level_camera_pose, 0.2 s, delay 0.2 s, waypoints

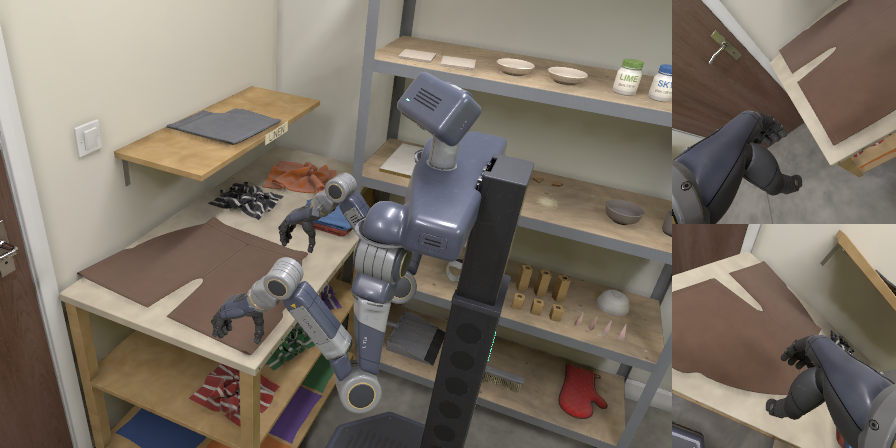R -47 882 1376, 1 100 0, -91 1 41, 65, tips 15 7 124, 21 86 126, 4 87 125, -12 87 122, -27 92 108. L -154 903 1014, 1 100 0, 91 -1 -41, 65, tips 15 -7 124, 21 -86 126, 4 -87 125, -12 -87 122, -27 -92 108. Base. Camera 1837, 4 50 86, 100 -7 0
R488720594501600500409501541065t500500500i500500500m500500500r500500500l500500500 L461726503501600500591499459065t500500500i500500500m500500500r500500500l500500500 B500500500

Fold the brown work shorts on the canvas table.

R487724602500600500408500540055t500502500i500500499m500500499r500495500l500491501 L462727508500600500592500460054t500496500i500501500m500501500r500505500l500508501
